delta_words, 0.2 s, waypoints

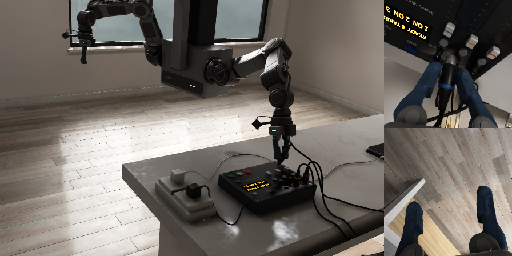R -452 409 1777, -6 99 -11, -28 9 96, 72. L 319 520 1148, 7 93 -35, 77 18 62, 19. Base. Camera 645, 3 37 93, 100 -7 0

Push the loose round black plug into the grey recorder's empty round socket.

R tipaway 0 L right 3 down 7 near 40 tipnear 7 cw 9 tipright 13 close 19 B500500500
